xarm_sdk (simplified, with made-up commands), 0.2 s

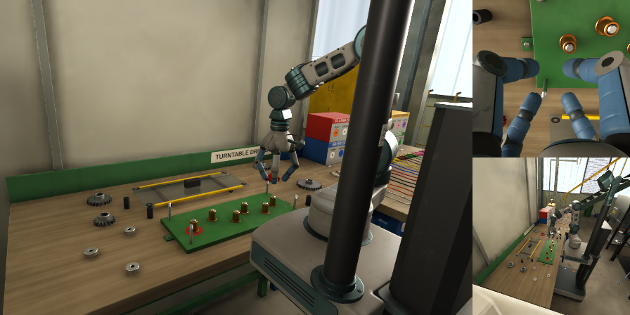R 369 -80 105, 1 -3 -100, 71 71 -1, 45, tips 0 -32 157, 32 0 158, 0 32 158, -31 0 157. Base. Camera -292 566 443, 77 -56 -30, -57 -82 6
arm.set_servo_cartesian([369.0, -80.4, 105.2, -179.5, 1.7, 134.9])
arm.set_gripper_position(237)
arm.move_thumb(0.0, -32.0, 157.4)
arm.move_index(31.6, 0.0, 157.5)
arm.move_middle(0.0, 31.7, 157.8)
arm.move_ring(-31.4, 0.0, 157.4)
base.move(0.0, 0.0, 0.0)

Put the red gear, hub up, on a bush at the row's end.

arm.set_servo_cartesian([410.9, -118.5, 109.1, -179.4, 1.4, 134.6])
arm.set_gripper_position(254)
arm.move_thumb(0.0, -33.3, 157.4)
arm.move_index(33.5, 0.0, 157.5)
arm.move_middle(0.0, 33.8, 157.9)
arm.move_ring(-33.4, 0.0, 157.3)
